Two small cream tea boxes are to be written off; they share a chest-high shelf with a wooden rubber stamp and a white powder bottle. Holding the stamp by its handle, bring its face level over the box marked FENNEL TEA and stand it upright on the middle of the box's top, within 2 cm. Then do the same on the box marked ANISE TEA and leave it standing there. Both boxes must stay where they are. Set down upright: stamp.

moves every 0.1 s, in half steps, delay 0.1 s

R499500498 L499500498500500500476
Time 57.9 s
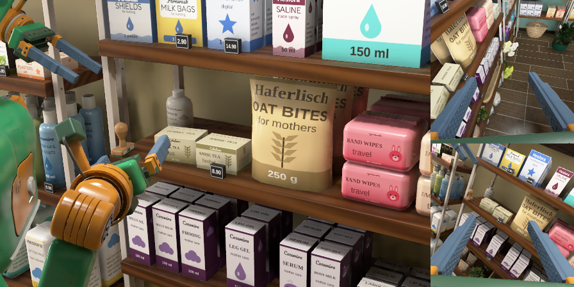C520 R470577453509507599594467494080e442619391 L440568530583549473471495404080e372585554

L500502500503500501500
L501506504508498504500
L505514511514496510500
L508522519523494516500
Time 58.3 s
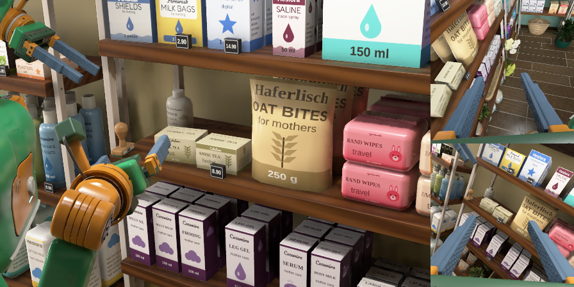C520 R470577453509507599594467494080e442619391 L440569531582552475472498404056e372585554

L509530525529494522500
L509534528534496526500
L507534532538496528500
L506532534539498530500
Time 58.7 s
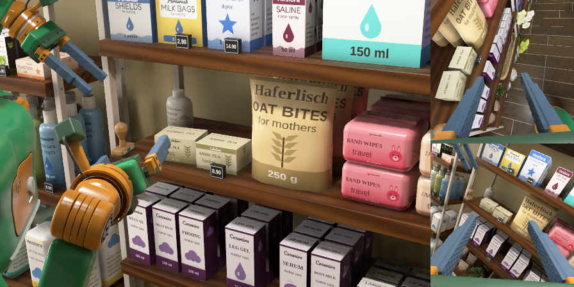C520 R470577453509507599594467494080e442619391 L442576537571569492474515405056e374578555

L507532532540500531500
L505532533538502532500
L502530532536506533500
L500530533538508535500
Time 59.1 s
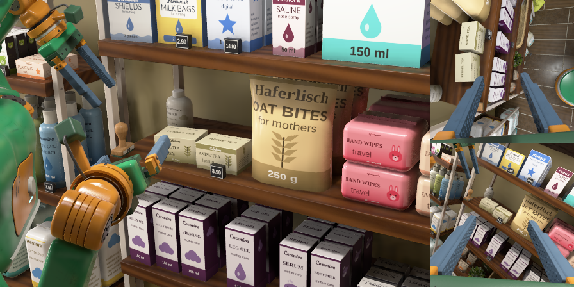C520 R470577453509507599594467494080e442619391 L444583544552584514467535412056e379567555

L500530533536508536500
L500530533535510539500
L499530532532512541500
L498528530530512542500
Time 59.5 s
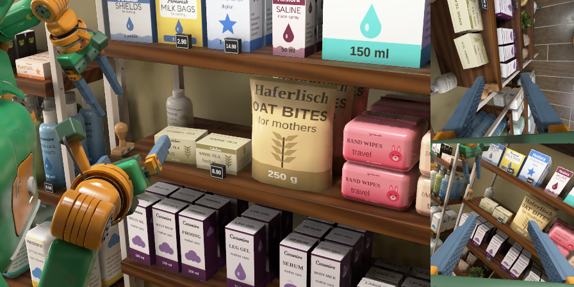C520 R470577453509507599594467494080e442619391 L445590552528589535449545427056e385556554

L497528531529512543500
L497530531527512545500
L497530531524512547500
L494530530523512549500
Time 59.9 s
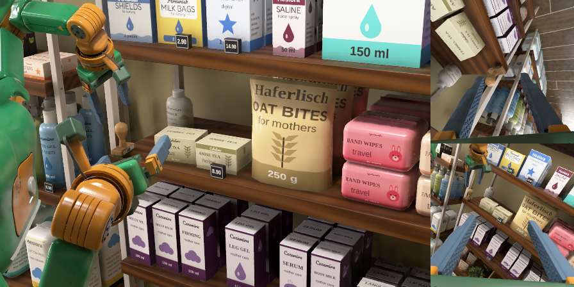C520 R471577453509507599594467494080e442619391 L445596559502585553429538441056e396546550

L493530529520512549500
L493530529519510550500
L490528525516506547500e578506491
L491526523514506539500e569516495
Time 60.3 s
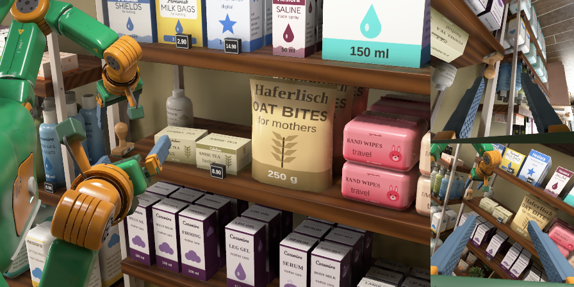C520 R471577453509507599594467494080e442619391 L444603566475571566414515451056e413542547

L492520517510504529500e552514495
L494512509506504520500
L495506503502502511500
hold
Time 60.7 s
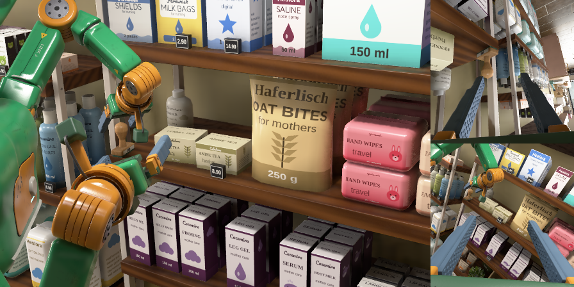C520 R471577453509507599594467494080e442619391 L443607569464560571411500455056e425545545

hold
hold
hold
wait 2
L494500499
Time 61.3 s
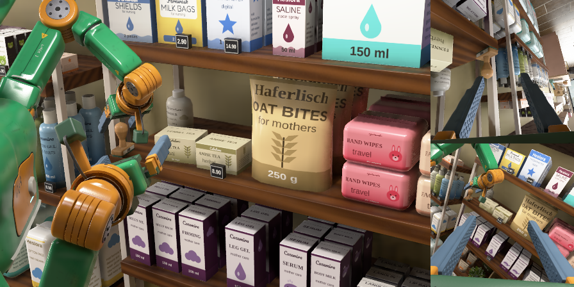C520 R471577453509507599594467494080e442619391 L443607569463560571411500454056e426545545

hold
hold
hold
L498502508503498501494
